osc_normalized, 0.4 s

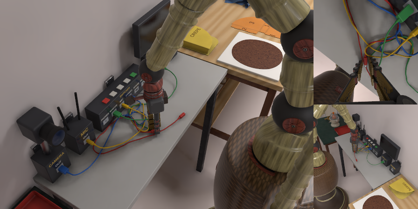R 457 45 30, -4 -3 -100, 73 -68 0, 20. Base. Camera 49 683 910, 38 -60 -71, -85 -53 0

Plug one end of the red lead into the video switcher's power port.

[0.041, 0.039, -0.028, 0.000, 0.000, 0.000, 0.70, 0.000, 0.000, 0.000]
